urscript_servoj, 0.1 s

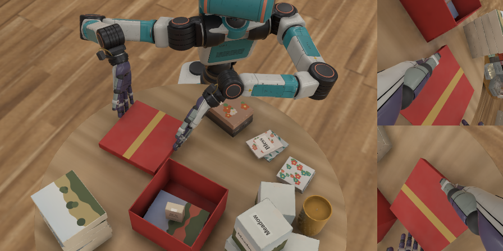R joints 124 119 -69 134 108 -79 149, 397 -401 122, 78 56 -27, 3 -46 -89, 28, tips 55 104 74, 27 141 92, 4 154 91, -18 145 87, -40 122 79. L joints 110 4 -78 98 81 -47 140, 471 -317 112, -38 -91 -17, -69 16 70, 28, tips 56 -104 75, 27 -141 91, 5 -152 94, -17 -144 89, -40 -123 78. Torso joints 128. Camera 1309 -455 1204, -58 14 -80, 22 98 1
servoj([2.1663, 2.0751, -1.2032, 2.3320, 1.8842, -1.3831, 2.5989]) # right
rq_move(178) # right
set_thumb([0.055, 0.104, 0.074]) # right
set_index([0.027, 0.141, 0.092]) # right
set_middle([0.004, 0.154, 0.091]) # right
set_ring([-0.018, 0.145, 0.087]) # right
set_little([-0.040, 0.122, 0.079]) # right
servoj([1.9277, 0.0757, -1.3652, 1.7068, 1.4058, -0.8118, 2.4405]) # left
rq_move(179) # left
set_thumb([0.056, -0.104, 0.075]) # left
set_index([0.027, -0.141, 0.091]) # left
set_middle([0.005, -0.152, 0.094]) # left
set_ring([-0.017, -0.144, 0.089]) # left
set_little([-0.040, -0.123, 0.078]) # left
set_torso([0.128])

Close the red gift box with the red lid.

servoj([2.1794, 1.9948, -1.1249, 2.2798, 1.9216, -1.4382, 2.6495]) # right
rq_move(187) # right
set_thumb([0.056, 0.104, 0.074]) # right
set_index([0.027, 0.141, 0.091]) # right
set_middle([0.004, 0.146, 0.101]) # right
set_ring([-0.018, 0.138, 0.096]) # right
set_little([-0.040, 0.121, 0.080]) # right
servoj([1.9622, 0.0619, -1.3130, 1.6661, 1.4846, -0.8391, 2.3985]) # left
rq_move(183) # left
set_middle([0.004, -0.148, 0.098]) # left
set_ring([-0.018, -0.141, 0.093]) # left
set_little([-0.040, -0.118, 0.084]) # left
